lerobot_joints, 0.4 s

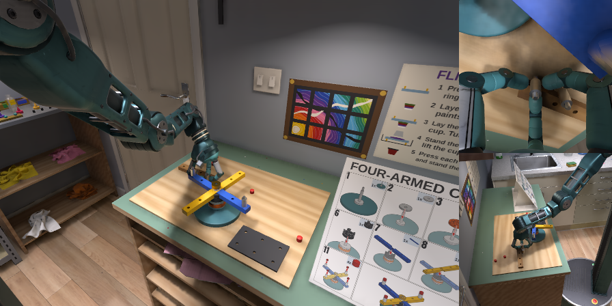R joints -42 38 47 -37 -101 -69, 469 263 27, 0 0 -100, -32 95 0, 21, tips 0 -19 137, 16 9 136, -16 10 137. Torso joints 751. Base. Camera 115 -361 547, 51 70 -50, 80 -59 -1
{"j1.pos": -42.0, "j2.pos": 37.7, "j3.pos": 47.0, "j4.pos": -36.9, "j5.pos": -100.7, "j6.pos": -68.5, "grip.pos": 14, "thumb_x.pos": 0.0, "thumb_y.pos": -19.0, "thumb_z.pos": 136.7, "index_x.pos": 16.4, "index_y.pos": 9.4, "index_z.pos": 136.3, "middle_x.pos": -16.5, "middle_y.pos": 9.5, "middle_z.pos": 136.7, "t1.pos": 751.3, "forward.pos": 0.0, "left.pos": 0.0, "turn_left.pos": 0.0}

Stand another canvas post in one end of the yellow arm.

{"j1.pos": -42.1, "j2.pos": 37.7, "j3.pos": 47.0, "j4.pos": -37.0, "j5.pos": -100.6, "j6.pos": -68.4, "grip.pos": 8, "thumb_x.pos": 0.0, "thumb_y.pos": -13.7, "thumb_z.pos": 136.7, "index_x.pos": 12.2, "index_y.pos": 7.4, "index_z.pos": 136.3, "middle_x.pos": -11.5, "middle_y.pos": 6.5, "middle_z.pos": 136.7, "t1.pos": 751.3, "forward.pos": 0.0, "left.pos": 0.0, "turn_left.pos": 0.0}
